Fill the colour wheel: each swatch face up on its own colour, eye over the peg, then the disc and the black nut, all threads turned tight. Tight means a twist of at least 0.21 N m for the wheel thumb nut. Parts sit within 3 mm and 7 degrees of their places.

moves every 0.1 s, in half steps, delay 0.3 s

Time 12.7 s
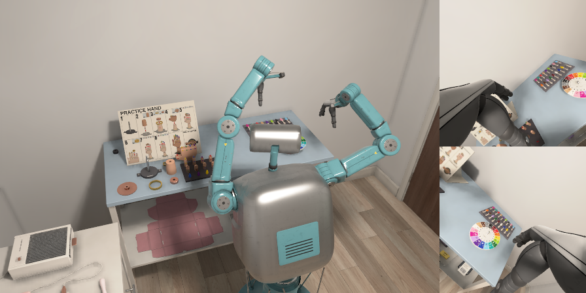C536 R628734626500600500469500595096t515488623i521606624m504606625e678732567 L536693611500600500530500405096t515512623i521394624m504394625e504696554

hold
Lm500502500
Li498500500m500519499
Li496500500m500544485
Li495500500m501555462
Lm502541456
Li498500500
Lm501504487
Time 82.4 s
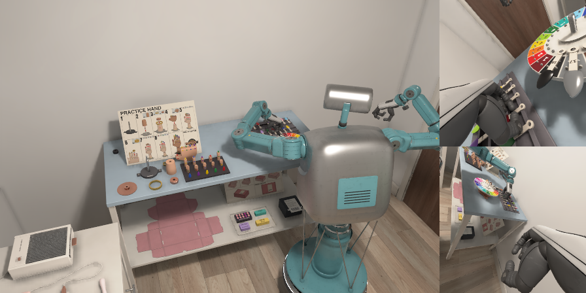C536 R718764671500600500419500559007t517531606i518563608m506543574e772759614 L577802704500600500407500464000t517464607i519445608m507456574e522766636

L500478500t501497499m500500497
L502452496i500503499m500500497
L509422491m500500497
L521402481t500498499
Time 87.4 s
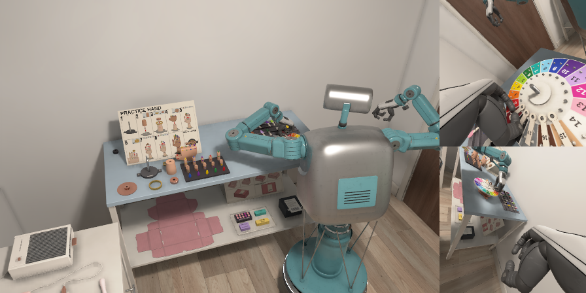C536 R718764671500600500419500559007t517531606i518563608m506543574e772759614 L589791679499600504406500466001t517467606i519445608m507456569e514761626

L499472502
L496444507498500499500m500500502
L490422515
L475420541496500498500
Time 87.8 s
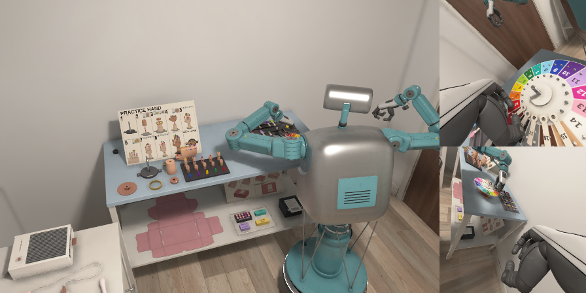C536 R718764671500600500419500559007t517531606i518563608m506543574e772759614 L589790679499600504406500466008t517470606i518437608m507457573e514760627

L456432565496500500500
L446444580496500500500
L446454580
L458468564500500500500
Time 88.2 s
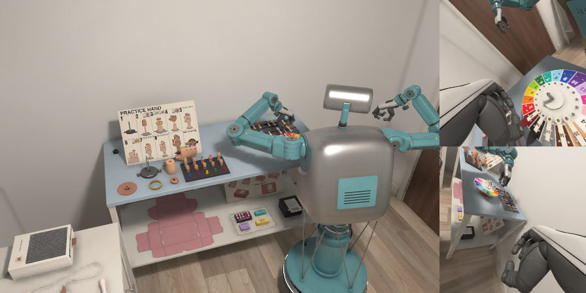C536 R718764671500600500419500559007t517531606i518563608m506543574e772759614 L587775683500600502406501465007t518470606i518437608m507457574e516755631

L471480544500500500500
L485492521e507484508
L495498506e500490500
hold
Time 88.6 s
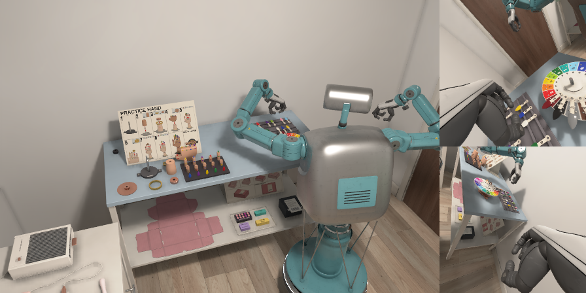C536 R718764672500600500419500559007t517531606i518563608m506543574e772759614 L576765699501600500406501466007t518470606i518437608m507457574e522751639

hold
L488514514
L471528530
L454548551
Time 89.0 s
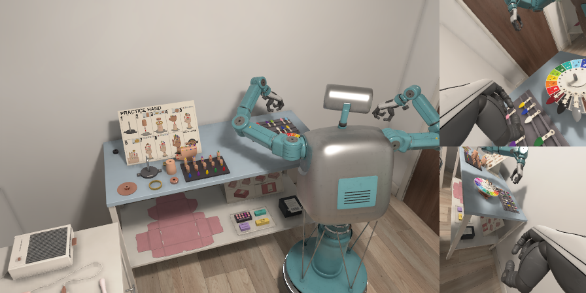C536 R718764671500600500419500559007t517531606i518563608m506543574e772759614 L574764701501600500406500466007t518470606i518437608m507457574e523749640

L440566564
L437582566501500503500
L439590561
L458594543
